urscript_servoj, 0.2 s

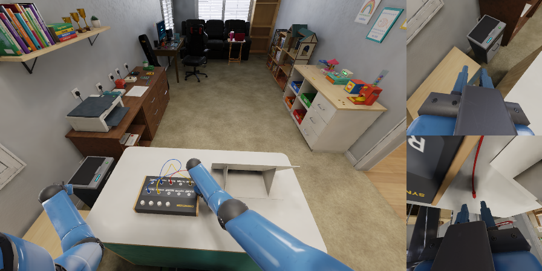R joints -31 41 36 -10 -110 -17, 480 -15 77, -38 -42 -83, 74 -67 0, 30. L joints 54 24 70 2 -49 -30, 468 747 130, 43 56 -71, 51 -80 -32, 30. Torso joints 792. Base. Camera 113 5 887, 73 4 -68, 6 -100 0
servoj([-0.5449, 0.7138, 0.6286, -0.1694, -1.9164, -0.2966]) # right
rq_move(174) # right
servoj([0.9468, 0.4203, 1.2210, 0.0274, -0.8624, -0.5163]) # left
rq_move(174) # left
set_torso([0.792])
set_base([0.000, 0.000, 0.0000])

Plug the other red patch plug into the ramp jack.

servoj([-0.5184, 0.6719, 0.6210, -0.1466, -1.8727, -0.2535]) # right
servoj([0.9462, 0.4183, 1.2256, 0.0267, -0.8645, -0.5156]) # left
